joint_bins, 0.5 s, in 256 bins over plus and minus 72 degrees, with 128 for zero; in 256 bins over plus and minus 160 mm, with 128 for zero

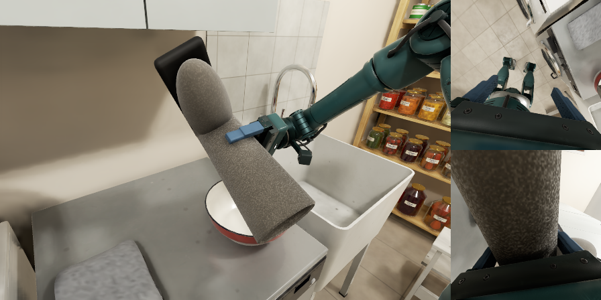R joints 4 128 -66 93 -127 -84 -72, 341 -525 1118, 77 63 -12, -19 40 90, 95. L joints 128 8 -81 96 -51 98 -86, 285 -44 1212, 0 0 -100, 0 -100 0, 110. Torso joints 395. Camera 298 -107 1350, 10 -88 -47, -99 -14 4

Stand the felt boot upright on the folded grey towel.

109 129 153 135 133 125 183 199 128 128 128 128 128 128 128 255 128
